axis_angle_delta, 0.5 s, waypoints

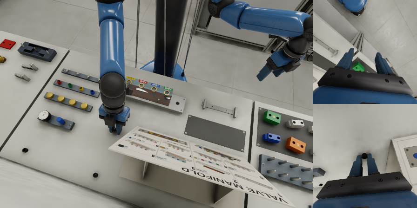R 619 -12 870, 31 0 -95, -1 100 0, 19. L 248 493 966, 0 0 -100, -57 82 0, 64. Base. Camera 783 180 1534, -43 -11 -90, -30 95 3

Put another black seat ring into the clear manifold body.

right position: -0.4 0.2 1.1; rotation: 0.54 -0.81 0.23 0.1; gripper: 0.0
left position: 0.0 0.0 0.0
base: 0.0 0.0 0.0
